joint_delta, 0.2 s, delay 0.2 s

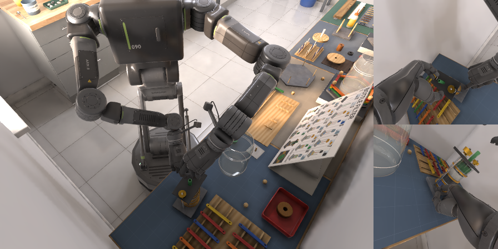R joints 67 -1 -116 84 -165 71 -71, 437 108 10, 20 3 -98, 97 14 20, 0, tips 32 78 95, 28 110 122, 6 40 64, -10 37 59, -22 37 54. L joints 78 41 -78 82 99 -61 -32, 535 139 226, 0 0 -100, -37 93 0, 42, tips 15 -18 125, 24 -75 125, 6 -75 125, -9 -40 66, -21 -39 59. Torso joints 377. Base. Camera 865 92 893, -61 4 -79, 9 100 -2

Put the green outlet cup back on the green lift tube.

R497499500491516491490500t500500500i500491503m500500501r500500500l500500501 L504605469667360568786499t500500500i500500500m500500500r500499500l500500500 B500500500
